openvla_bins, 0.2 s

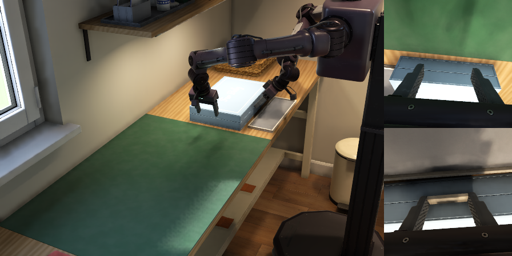R 311 -116 2155, -54 58 61, -45 42 -79, 60. L 66 -70 1969, 20 64 74, -90 -18 39, 71. Base. Camera 954, -2 -89 -46

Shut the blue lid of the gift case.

128 128 128 128 128 128 197 128 128 128 128 128 128 165 128 128 128
